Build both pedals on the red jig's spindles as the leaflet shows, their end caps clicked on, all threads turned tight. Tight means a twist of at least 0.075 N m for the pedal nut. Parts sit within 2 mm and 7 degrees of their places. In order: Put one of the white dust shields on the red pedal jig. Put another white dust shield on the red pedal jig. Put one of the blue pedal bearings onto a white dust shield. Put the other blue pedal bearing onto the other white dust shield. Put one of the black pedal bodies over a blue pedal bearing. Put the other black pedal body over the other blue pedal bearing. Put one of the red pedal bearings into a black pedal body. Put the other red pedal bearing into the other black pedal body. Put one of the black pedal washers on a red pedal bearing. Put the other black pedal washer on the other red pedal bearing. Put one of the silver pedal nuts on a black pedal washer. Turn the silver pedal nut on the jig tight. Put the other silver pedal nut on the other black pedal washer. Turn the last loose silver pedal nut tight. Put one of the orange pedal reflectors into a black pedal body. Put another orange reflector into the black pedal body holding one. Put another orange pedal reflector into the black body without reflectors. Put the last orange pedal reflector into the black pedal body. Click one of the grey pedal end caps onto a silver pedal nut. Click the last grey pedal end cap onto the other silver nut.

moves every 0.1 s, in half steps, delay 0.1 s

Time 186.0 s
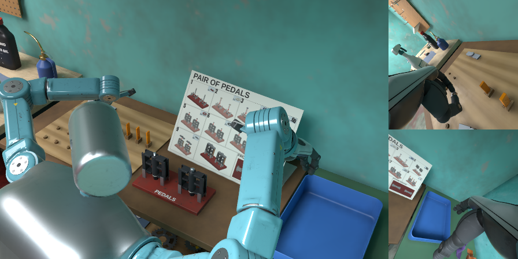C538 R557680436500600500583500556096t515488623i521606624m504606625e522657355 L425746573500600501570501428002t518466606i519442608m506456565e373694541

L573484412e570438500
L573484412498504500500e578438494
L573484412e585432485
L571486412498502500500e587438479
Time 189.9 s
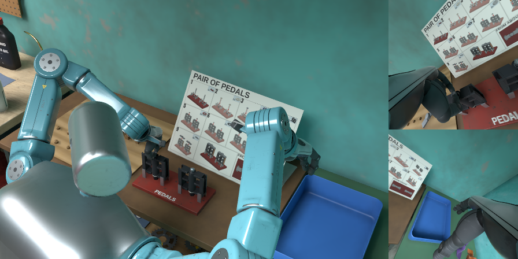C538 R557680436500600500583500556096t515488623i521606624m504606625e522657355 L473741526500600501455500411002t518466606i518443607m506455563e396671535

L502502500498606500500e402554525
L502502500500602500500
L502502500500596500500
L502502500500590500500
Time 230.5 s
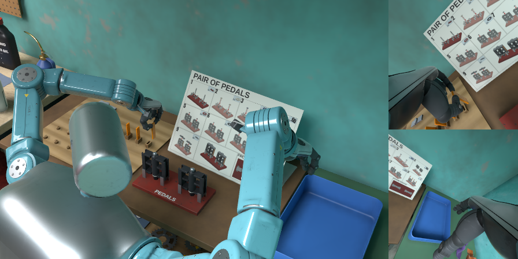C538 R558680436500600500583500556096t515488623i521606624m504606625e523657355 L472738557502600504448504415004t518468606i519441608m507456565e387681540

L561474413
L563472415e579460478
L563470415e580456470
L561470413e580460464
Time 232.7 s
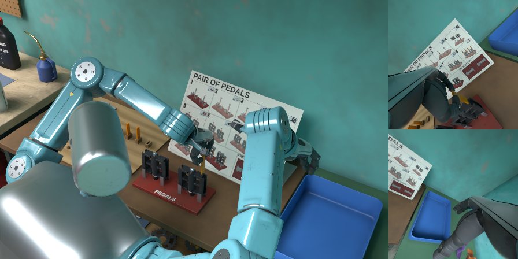C538 R557680436500600500583500556096t515488623i521606624m504606625e523657355 L511727503502600504447504415004t518468606i519441608m507456565e434666518

L502512496
L500514500
L500514500
hold
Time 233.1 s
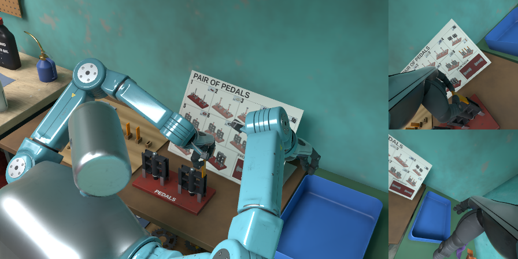C538 R557680436500600500583500556096t515488623i521606624m504606625e523657355 L511730503502600504446504416004t518468606i519441608m507456565e435667518

hold
L500500500
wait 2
L500522500
L500544500
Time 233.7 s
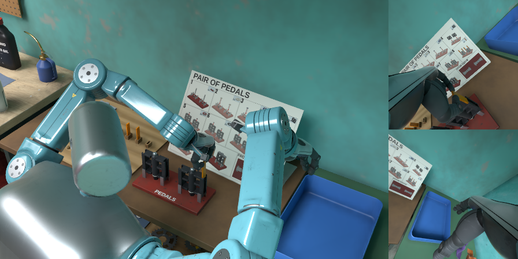C538 R557680436500600500583500556096t515488623i521606624m504606625e523657355 L511732503502600504446504416004t518468606i519441608m507456565e436668518

L500554500
L500548500e514516501
L500536500e510510499
L500522500
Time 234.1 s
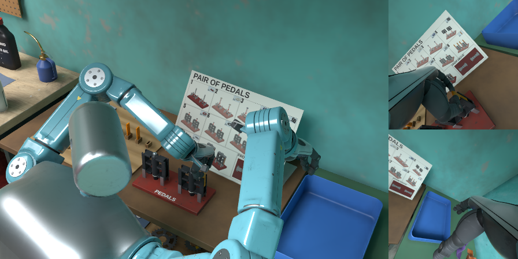C538 R558680436500600500583500556096t515488623i521606624m504606625e523657355 L511742503502600504446504416004t518468606i519441608m507456565e439671519

hold
L500502500
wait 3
Lt499499499i500503499
Lt500501500i500501500
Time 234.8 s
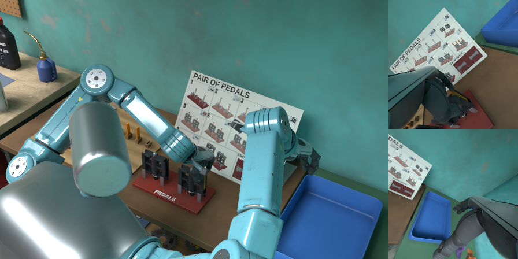C538 R557680436500600500583500556096t515488623i521606624m504606625e523657355 L511743503502600504446504416004t518468606i519441608m507456565e439672519

Li500499500
L500496500t500502500i500498500
L500476500t500502500i500497500
L496456506t500503500i500497500
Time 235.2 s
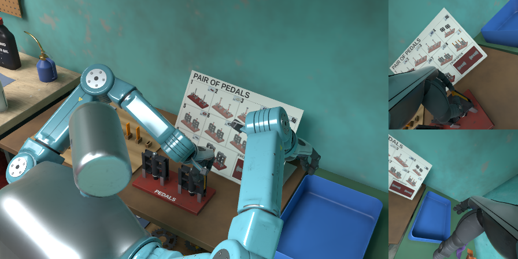C538 R557680436500600500583500556096t515488623i521606624m504606625e523657355 L511742503502600504446504416006t518469607i518439608m507456565e438671519

L476456529t499506500i499493500m500500503
L455472556t499505500i499494499m500500506
L438490577t499503500m500500506e421494548
L431502586m500500506e413502549
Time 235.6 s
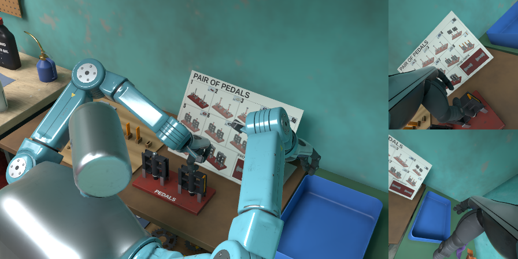C538 R558680436500600500583500556096t515488623i521606624m504606625e523657355 L505734511502600504446504416015t517475607i517433608m507457569e427669525

L427508588500498500500e409512549
L427510588e407518545
L427508588e404522539
L427508588e404526531
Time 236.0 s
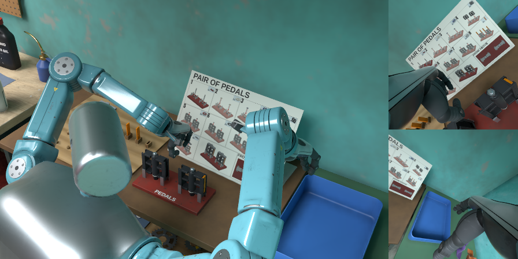C538 R558680436500600500583500556096t515488623i521606624m504606625e523657355 L490736529503600504447504415016t517475607i517432607m507457574e407672535

L429508588500498502500m500500501
L429508588
L427508588
L427510588e410536505
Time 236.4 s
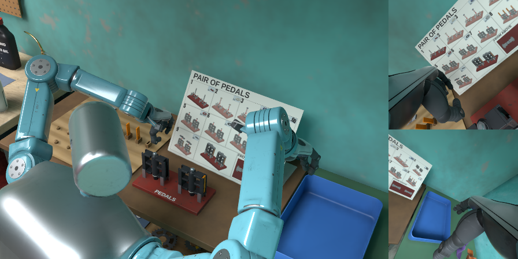C538 R558680436500600500583500556096t515488623i521606624m504606625e523657355 L475738547502600503447504415016t517475607i517432607m507457574e386680539

L429510588
L429508588500498500500
L429510588
L431514584
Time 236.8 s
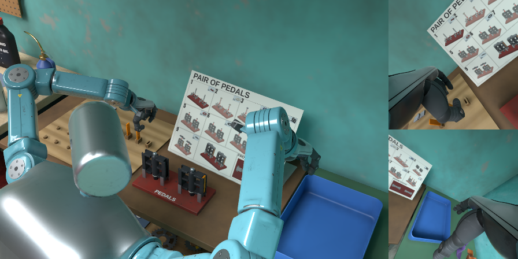C538 R558680436500600500583500556096t515488623i521606624m504606625e523657355 L459739566502600503448504415016t517475607i517432607m507457574e370689539

L453530557502498500500
L476544527
L494532508
L500512502
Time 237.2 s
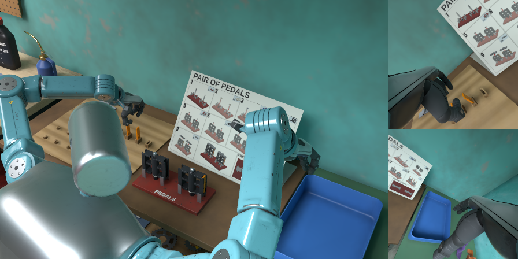C538 R557680436500600500583500556096t515488623i521606624m504606625e523657355 L451746576502600503449504414016t517475607i517432607m507457574e365694538

hold
hold
hold
L510510501
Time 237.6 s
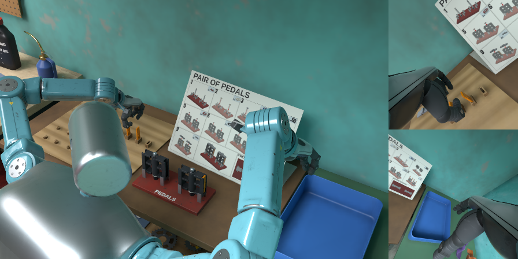C538 R557680436500600500583500556096t515488623i521606624m504606625e523657355 L451747576502600504449504414016t517475607i517432607m507457574e365695538

L516522501
L514530501500498500500
L506530500
L500526500
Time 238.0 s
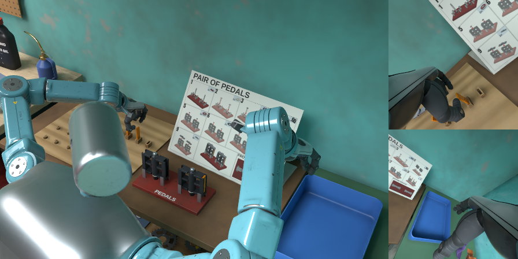C538 R558680436500600500583500556096t515488623i521606624m504606625e523657355 L453752576502600504449504414016t517475607i517432607m507457574e368695540

L500524500
L500516500
hold
hold
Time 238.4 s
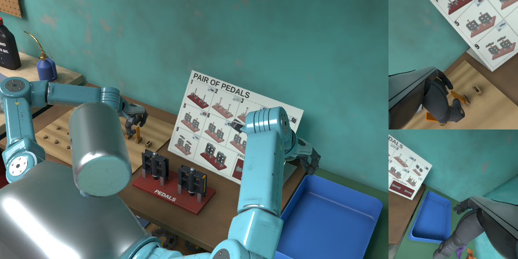C538 R557680436500600500583500556096t515488623i521606624m504606625e523657355 L453755576502600504449504414016t517475607i517432607m507457574e368696540

hold
Lt500495500i500505501
hold
hold
Lt501497500i501506500
